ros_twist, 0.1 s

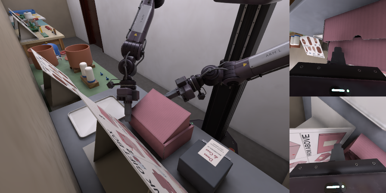R 656 -61 73, 39 48 -78, -70 -40 -60, 0. L 485 -30 112, 70 -51 -50, 59 81 -1, 0. Base. Camera 877 341 510, -50 -64 -59, -78 62 -2

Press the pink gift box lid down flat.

right_twist: {linear: {x: 0.000, y: 0.000, z: 0.000}, angular: {x: 0.00, y: 0.00, z: 0.00}}
right_gripper: {position: 0.000}
left_twist: {linear: {x: -0.017, y: 0.001, z: -0.045}, angular: {x: 0.00, y: 0.00, z: 0.00}}
left_gripper: {position: 0.000}
cmd_vel: {linear: {x: 0.000, y: 0.000}, angular: {z: 0.00}}
